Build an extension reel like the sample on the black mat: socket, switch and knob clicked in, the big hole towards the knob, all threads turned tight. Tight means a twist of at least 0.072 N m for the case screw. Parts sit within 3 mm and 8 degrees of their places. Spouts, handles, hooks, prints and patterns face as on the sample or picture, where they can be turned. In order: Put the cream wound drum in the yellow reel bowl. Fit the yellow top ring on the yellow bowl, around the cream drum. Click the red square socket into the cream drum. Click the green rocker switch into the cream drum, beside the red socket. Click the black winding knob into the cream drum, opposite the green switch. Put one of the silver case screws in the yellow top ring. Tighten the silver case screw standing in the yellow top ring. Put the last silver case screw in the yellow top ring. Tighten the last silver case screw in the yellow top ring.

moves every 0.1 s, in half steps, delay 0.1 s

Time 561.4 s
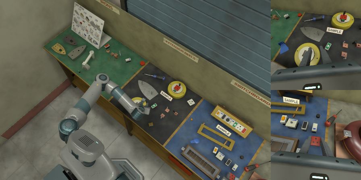C561 R637911298541577550577501437040e538871219 L493893429516576563596502472037e420832444

R497468501 L474482518498504499500e480446522
R498452499 L454478529498506499500e459426533
R496438500 L427476549496508499500e417424542
R493432502 L406478560496512500500e381440541
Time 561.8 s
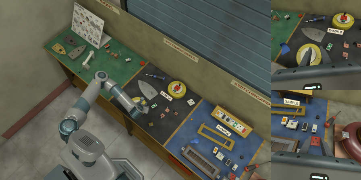C561 R637906298541577550577500436040e539869218 L489890432518576562595502470037e414822449

R486432509 L390482571496514500500e345452538
R472438521 L385484575495514502500e329456529
R451448543 L384484577495514502500e319458517
R431460561500502500500 L384486577495514502500e314464502
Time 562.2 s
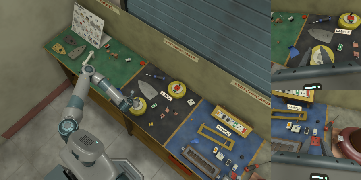C561 R635896300541577550577500436040e541866217 L472888444522578558593501463037e387814454

R412472577 L384488577497516501500e314466487
R400480585500502500500 L383490579497516501500e315468472
R393484591 L384490577497516501500e322466460
R393486591500502500500 L383492579496514500500e327470447
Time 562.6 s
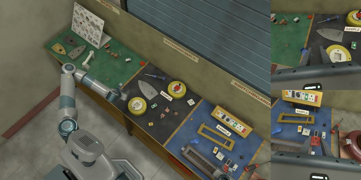C561 R619891314542577549576500435040e539871221 L450886458527580554589501454037e355808450

R392488593 L384494577496514500500e336474437
R392488593 L384494577496514500500e349478430
R392488593502502501500 L384496577497516501500e364482425
R395488592 L385498575497516503500
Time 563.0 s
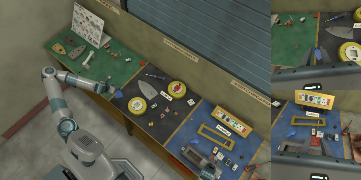C561 R603890327542577548576500435040e536878231 L433885469530581550585501447037e329804439

R395490592 L384498577497516503500
R395492592e483540592 L384498577497514501500
R393494591500502500500 L384500577497514501500
R392494593e489526594 L385502575497514501500
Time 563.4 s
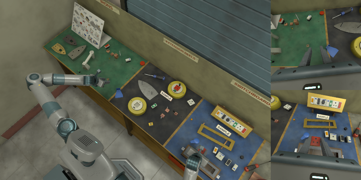C561 R583888344543576548575500434040e533884245 L412885483534583545579500439037e312803426

R393494591e514500579 L385502575497516503500
R395494592e536478566 L385504575499516504500
R396496590501500503500e548466568 L385504575499516504500
R394498589501502503500e549460577 L385506575499516502500
